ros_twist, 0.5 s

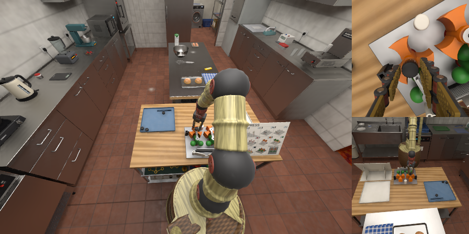R 474 -234 965, 0 0 -100, -77 -64 0, 37. Base. Camera 46 157 1792, 57 -26 -78, -42 -91 0

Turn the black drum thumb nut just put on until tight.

twist: {linear: {x: 0.000, y: 0.001, z: 0.000}, angular: {x: 0.00, y: 0.00, z: 0.00}}
gripper: {position: 0.000}
cmd_vel: {linear: {x: 0.000, y: 0.000}, angular: {z: 0.000}}
